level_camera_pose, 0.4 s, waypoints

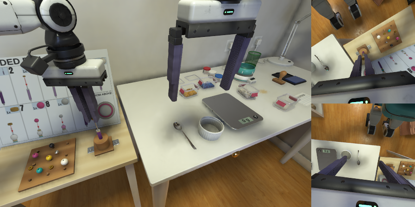R 103 175 280, 0 100 0, -95 0 -32, 128. L -186 289 307, 1 100 0, -100 1 -1, 12. Base. Camera 1197, 0 61 79, 100 0 0
R526544320500600500405500468128 L453572327501600500400501499012 B500500500

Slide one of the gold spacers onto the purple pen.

L453582327501600500400501499009
